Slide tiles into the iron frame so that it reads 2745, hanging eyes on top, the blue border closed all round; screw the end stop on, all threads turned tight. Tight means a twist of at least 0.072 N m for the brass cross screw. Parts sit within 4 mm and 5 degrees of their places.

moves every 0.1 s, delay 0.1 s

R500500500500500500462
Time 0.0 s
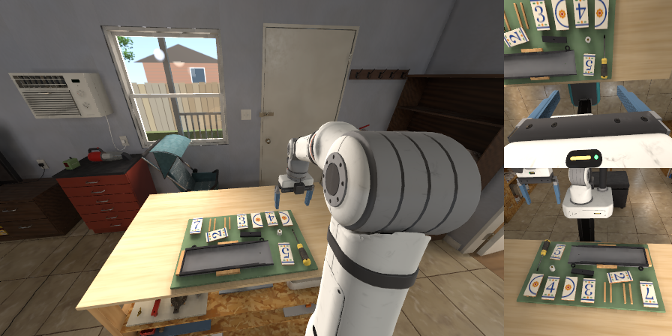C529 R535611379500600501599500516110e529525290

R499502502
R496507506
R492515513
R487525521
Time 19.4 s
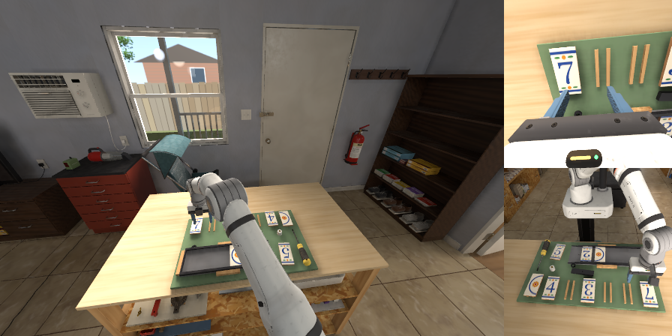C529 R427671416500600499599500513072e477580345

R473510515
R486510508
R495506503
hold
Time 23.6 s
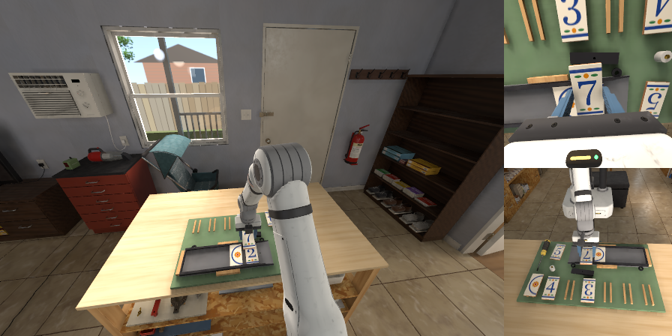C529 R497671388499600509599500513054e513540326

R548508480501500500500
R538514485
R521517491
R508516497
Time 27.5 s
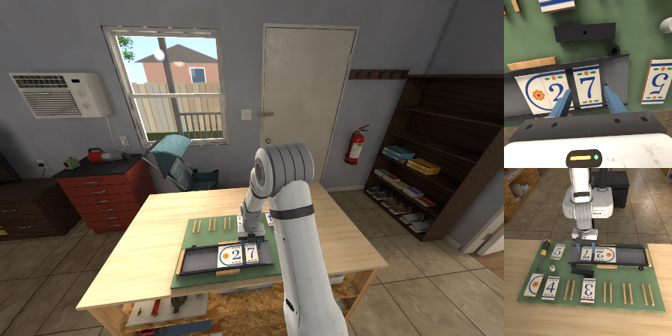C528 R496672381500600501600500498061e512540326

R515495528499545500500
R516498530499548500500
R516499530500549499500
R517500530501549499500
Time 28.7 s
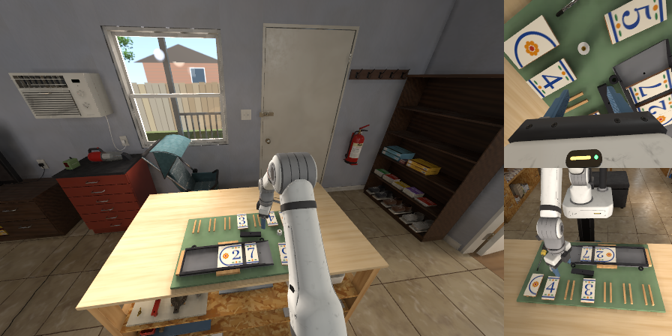C529 R515670417500600499455499411072e522555344

R516500530501550500500
R516501529501548500500
R514504527500543499500
R512507522500537499500
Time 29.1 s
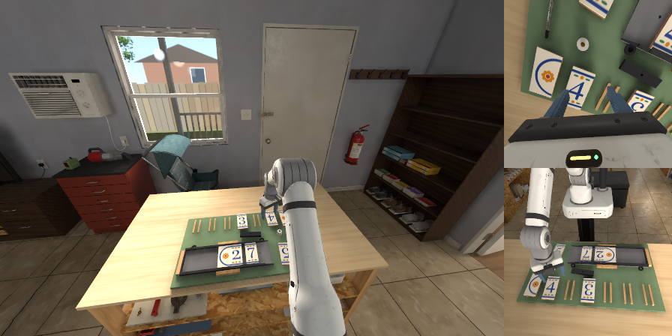C529 R521671429500600500410500457072e525562350

R508510515500525499500
R505511508501514500500
R502507503
R500503500501502500500
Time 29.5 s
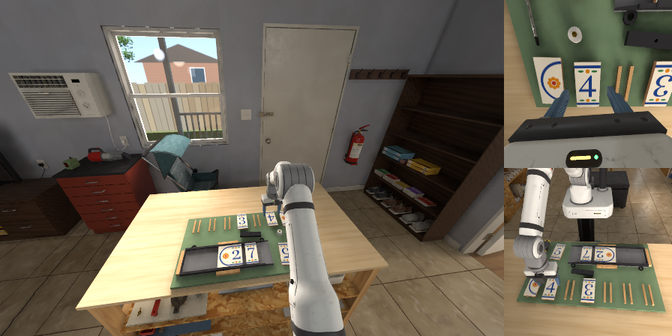C529 R524675433500600500402500481072e526567354

hold
R499500500500500500500
R500499500
hold
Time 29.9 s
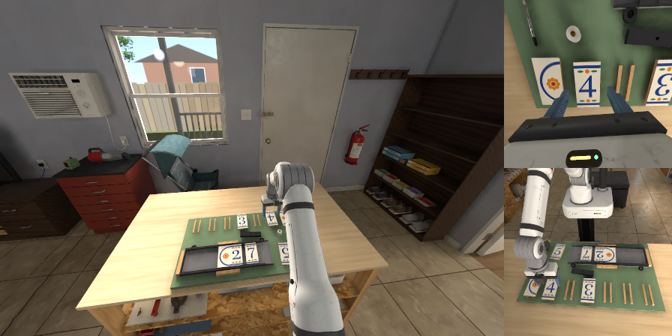C529 R523675433500600500402500481072e526567354

R500501500
R500505500
R500511500501500500500
R500516500
R500516500501499501500
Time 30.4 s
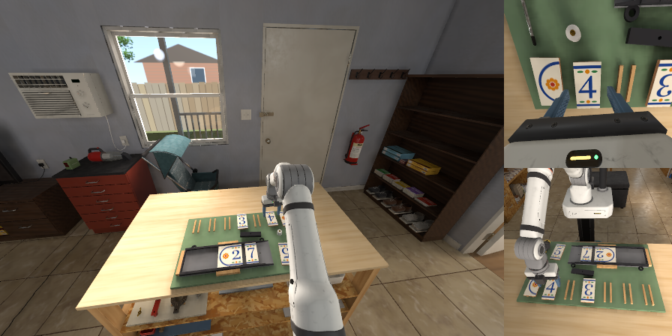C529 R523678433500600501402500481072e526569355

R499513500
R500508500
hold
hold
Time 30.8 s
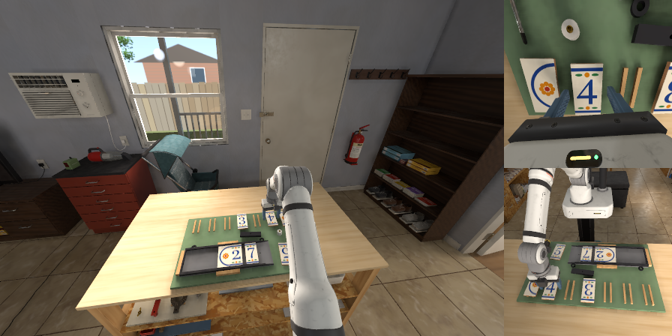C529 R523683433499600502402499480072e526570356

hold
R500500499500500500473
hold
hold
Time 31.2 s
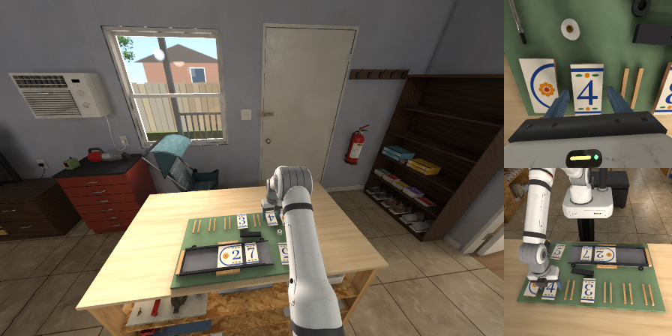C529 R523683433499600501402499480063e526570356

R500500500
hold
hold
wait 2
R500493500
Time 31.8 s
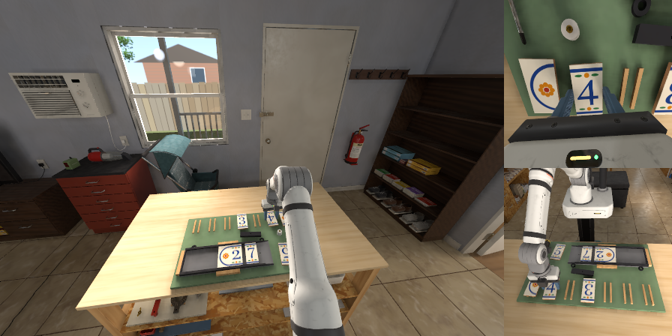C529 R523683433499600502402499480054e526570356

R500486500
R499474497500495500500
R499468493501488500500
R497473485501475499500
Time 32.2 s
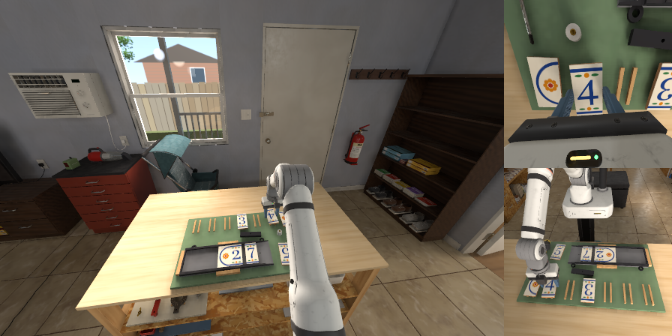C529 R523674432499600502404499473054e526565353

R496484477501462499500
R494494472501453499500
R494498470501449499500
R494499469501448499500
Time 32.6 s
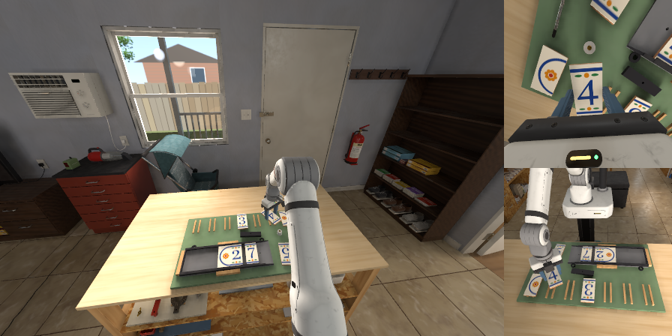C529 R521671422499600504435502424054e525556345

R494499470501448499500
R494499470502449499500
R494500469502448498500
R494499469501448497500
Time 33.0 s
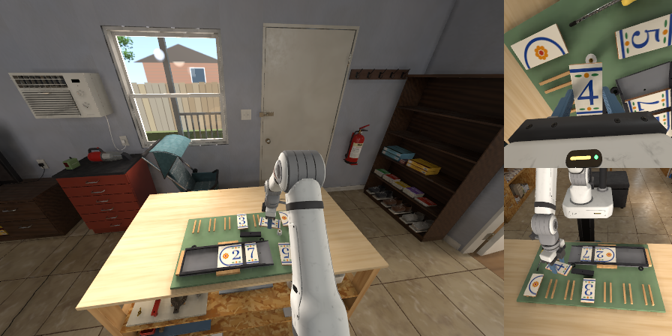C529 R519671410499600506501506400054e524549338

R494499470501448497500
R494499470501448497500
R494500469501448497500
R494499469501448497500
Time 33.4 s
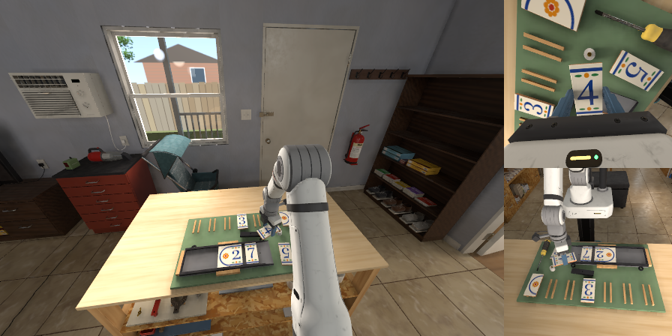C529 R517670399499600507560506420054e523544333

R494500470502449497500
R495501471502450497500
R495503472501453496500
R496508477501460496500
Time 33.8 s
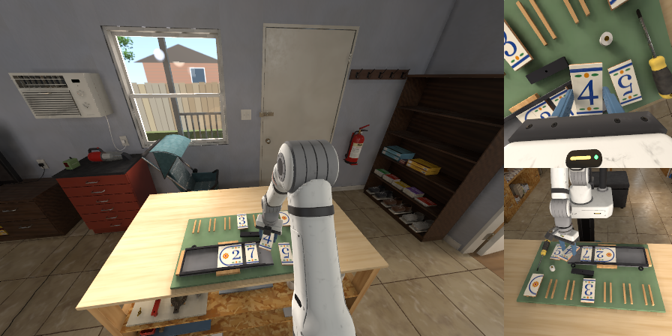C529 R514671386499600509599503485054e522539325

R496514482501469497500
R498517489500482499500
R499516496
R500510500500499500500
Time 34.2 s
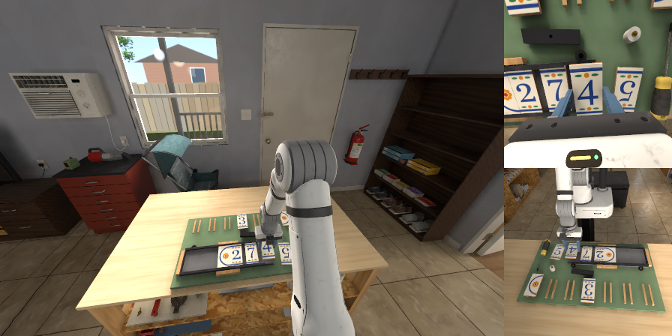C529 R513676381499600510599500515054e521539325

hold
hold
hold
hold
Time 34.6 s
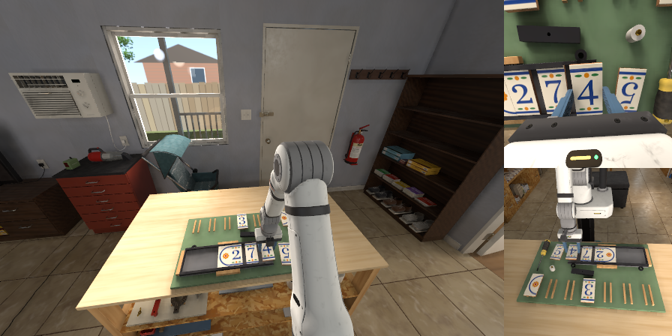C529 R513678381499600510599500515054e521541327

R500504500
R501507500
R501508498
R501506497
R500506496497500499500
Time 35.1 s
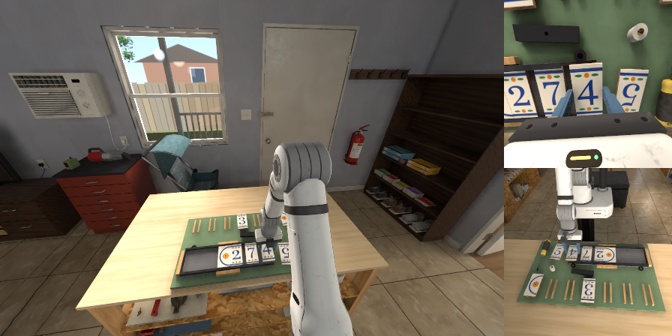C529 R513680381499600510599500515054e521542329

R500506498494500499500
R500506500492500499500
R499505500494500499500
R493503500497500500500
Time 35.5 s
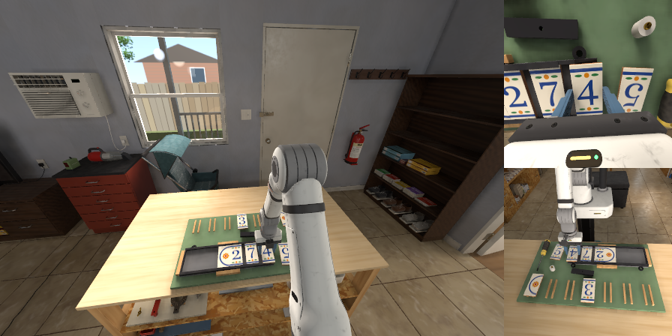C529 R513683380500600502599500514054e520545333

R486502499
R478502497
R473502496
R470502496
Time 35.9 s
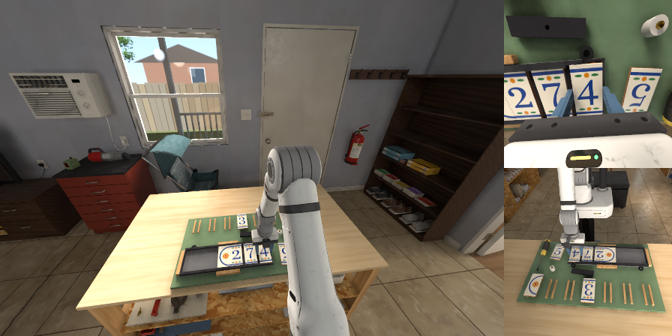C529 R509683380500600501599500514054e517545333

R470502496
R474502497
R480502497499499500510
R488502499499499500507
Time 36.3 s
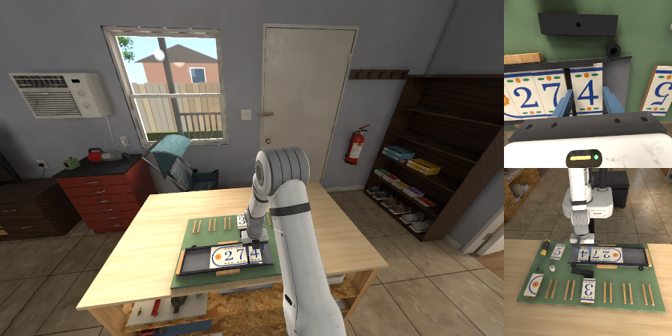C529 R497683379500600500599500514054e510545332

R494502499
hold
hold
hold
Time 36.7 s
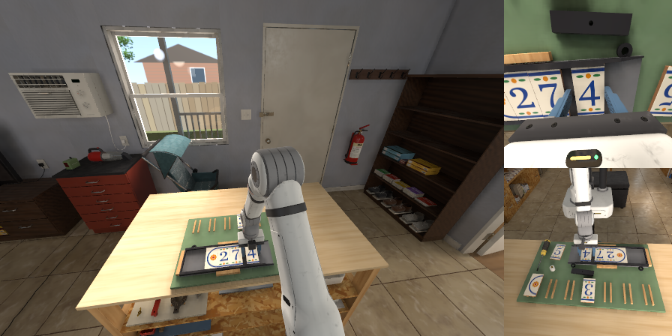C529 R495684378500600500599500515061e509546332

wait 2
R500492500
R500484500500501500500
R502472500501506500500
R506467500501513500500
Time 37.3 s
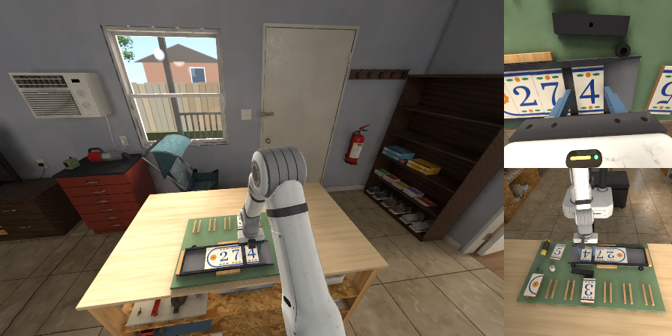C529 R495681378500600500599500515061e510544330

R513473500500528500500
R520486500499543500511
R524496501500553500500
R525499501500556499500
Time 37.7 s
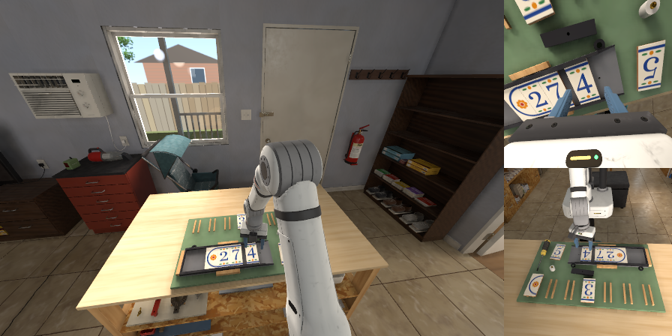C529 R501671378500600500596500470068e516539323

R525499501500557499500
R525499501500557500500
R526500501500557500500
R526500500500557499500
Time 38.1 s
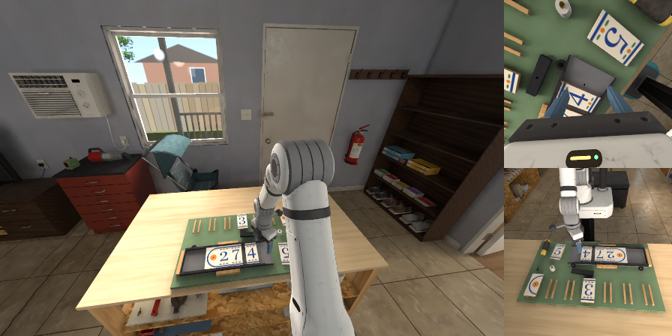C529 R511671379500600500547500412072e521538323

R526500501500558499500
R525500501500558499500
R526500501500557499500
R526500500500557499500
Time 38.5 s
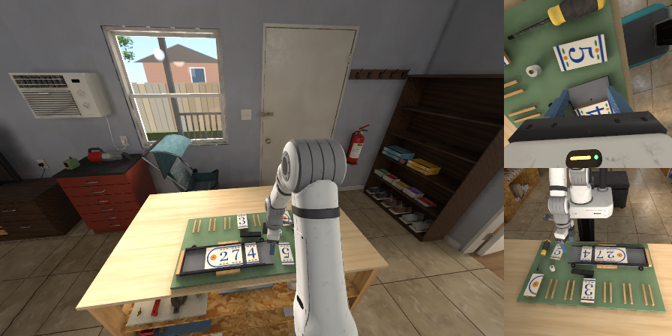C529 R521671379500600500469500405072e525538324

R525500501500557499500
R525500501501556499500
R523503501500551499500
R520507500500544499500
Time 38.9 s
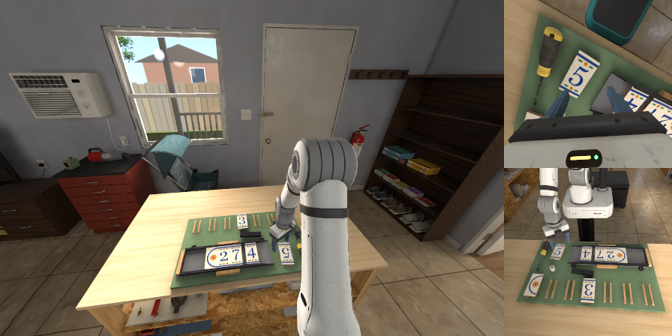C529 R530671380500600500416500446072e529538324

R513511500500530500500
R507511500501517500500
R503507500500507500500
R501503500
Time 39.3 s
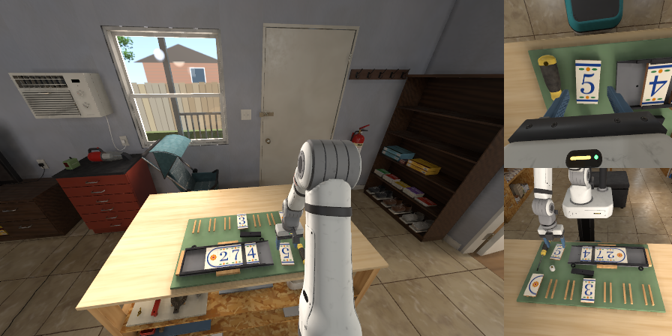C529 R536674380499600500401499488072e532540326

hold
hold
hold
R500504500501500500500
R499510499
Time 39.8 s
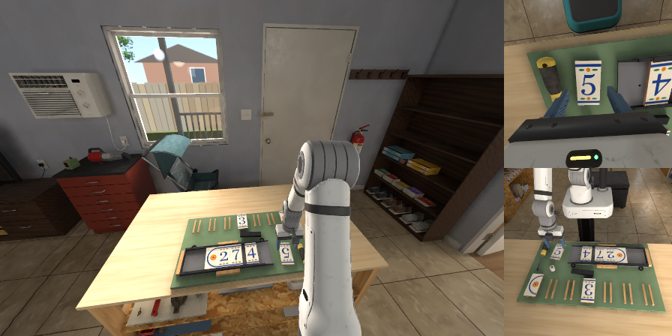C529 R536675380500600500400500490072e533540327

R499517499502500501500
R499520499
R500518499501500501500
R499513500
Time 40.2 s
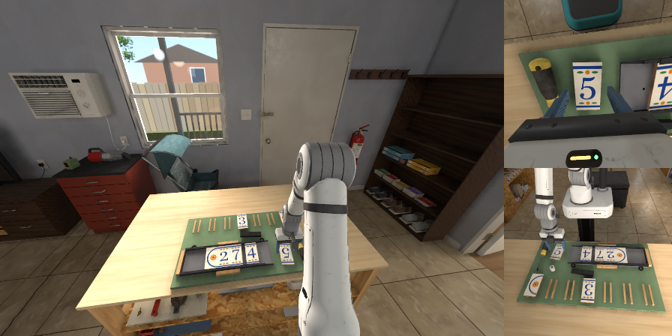C529 R536682380499600502400499490072e533544332

R499507500
R500503500
hold
R500500500500500500473
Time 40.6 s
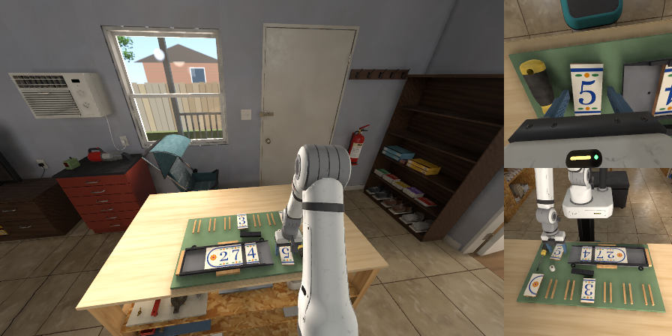C529 R536685380498600502400499490072e533545333

hold
R500500500
hold
hold
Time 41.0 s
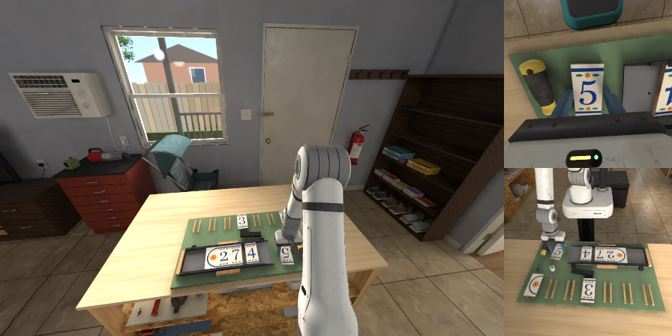C529 R536685380498600502400499491055e533545333

hold
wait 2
R500493500
R500484500500499500500
R499472500501495500500
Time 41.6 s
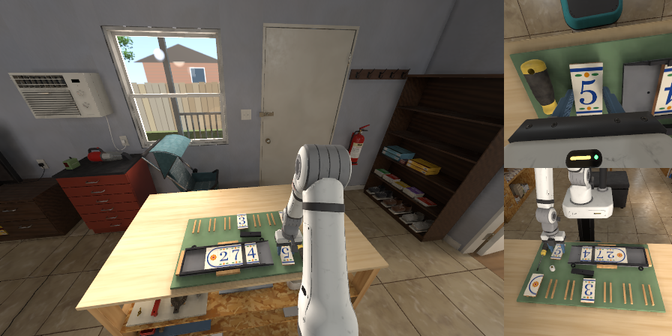C529 R536682379498600502400499490054e533543331

R498467500501487500500
R495474500500471500500
R492486501500455499500
R490496502500444499500
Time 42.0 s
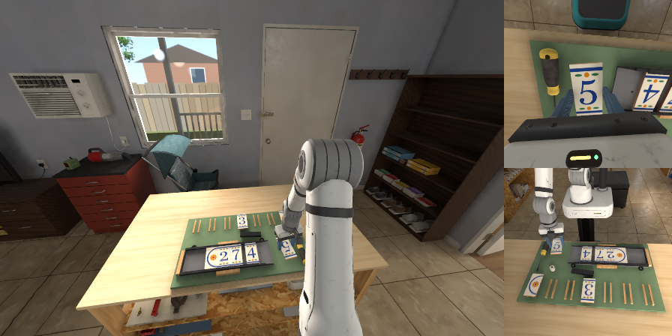C529 R534672380498600502411500455054e532538324

R490498502500440499500
R490499501500439499500
R490500501500439499500
R490500500500439500500
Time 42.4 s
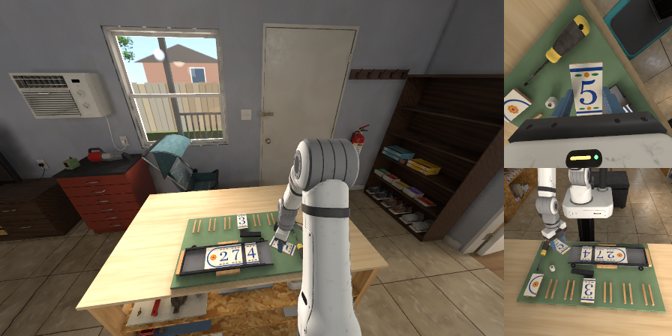C529 R530672380499600501473501404054e529538324

R490500500500439500500
R490499501500439500500
R489499501500439499500
R490500501500439499500
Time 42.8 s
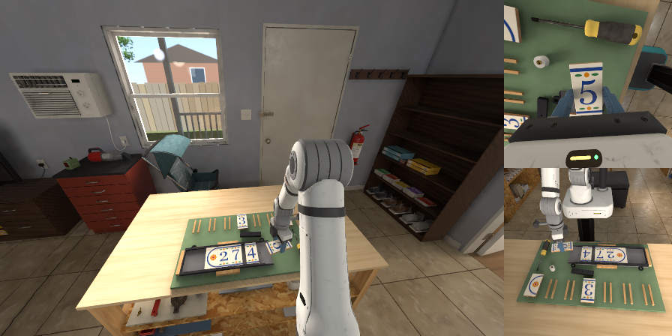C529 R526672381500600501554501416054e527539325

R490500501500439500500
R490500501499441500500
R491502501499444500500
R492508501500453500500
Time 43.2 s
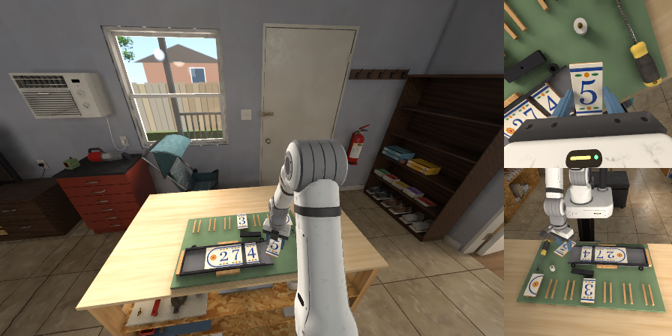C529 R522672381500600500598500481054e525539326

R494514501500464500500
R497517500500480500500
R499516500500492500500
R500510500
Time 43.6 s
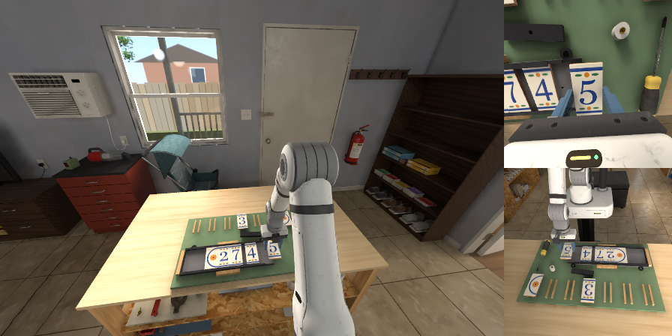C529 R520678381500600500599500515054e524542330

R500504500
hold
R501499499500500500500
hold
R500502500
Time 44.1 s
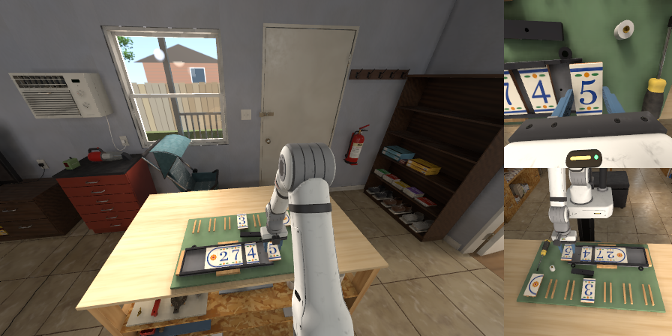C529 R520680381500600500599500515054e524543331

R500506500
R501509501
R501509500
R498507500
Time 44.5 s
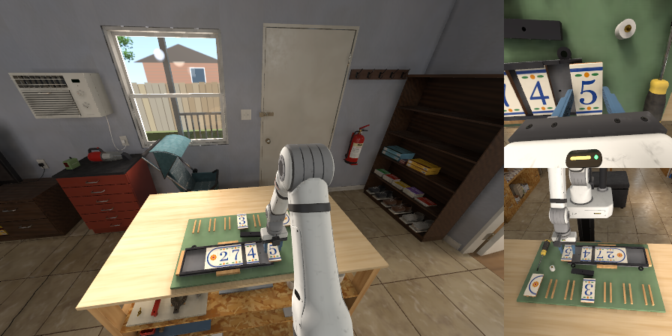C529 R520682381500600500599500515054e524545333

R492504499
R486502498
R480501497
R476502496
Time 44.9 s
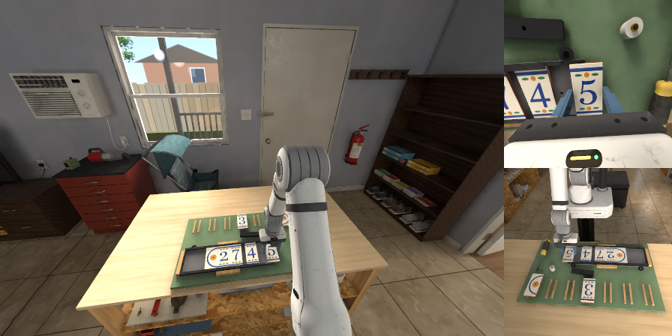C529 R517683381501600500599499515054e521545333

R474502496
R474502496
R473502497
R476502497
